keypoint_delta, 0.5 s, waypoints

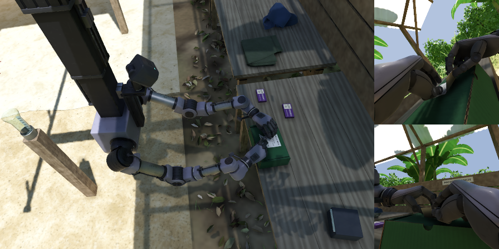R 266 1246 758, 48 34 81, 62 -78 -5, 0, tips 15 43 123, 21 54 125, 5 54 125, -12 43 56, -28 40 51. L 313 1250 789, 42 66 -63, -36 75 55, 7, tips 16 -38 124, 22 -60 125, 5 -60 125, -12 -60 121, -31 -61 109. Base. Camera 1346, -9 81 58, 99 11 0

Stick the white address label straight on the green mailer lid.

R499499500498504500503497500t503515494i499490496m500494498r500500501l500500500 L500513500495505502501493494t499508501i500500500m500500500r500499500l500500500
